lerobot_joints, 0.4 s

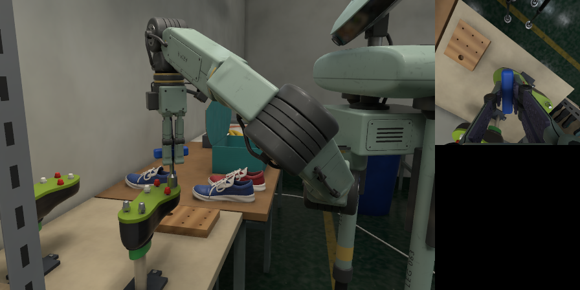R joints -58 116 55 108 52 111 101, 580 -34 250, 0 0 -100, -24 97 0, 16. Torso joints 575. Camera 568 680 420, -12 -97 -21, -99 12 0
{"j1.pos": -58.1, "j2.pos": 115.6, "j3.pos": 55.2, "j4.pos": 108.1, "j5.pos": 52.1, "j6.pos": 110.9, "j7.pos": 100.7, "grip.pos": 14, "t1.pos": 575.4}

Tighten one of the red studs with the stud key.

{"j1.pos": -61.7, "j2.pos": 121.0, "j3.pos": 57.4, "j4.pos": 107.4, "j5.pos": 49.0, "j6.pos": 106.8, "j7.pos": 54.3, "grip.pos": 0, "t1.pos": 576.1}
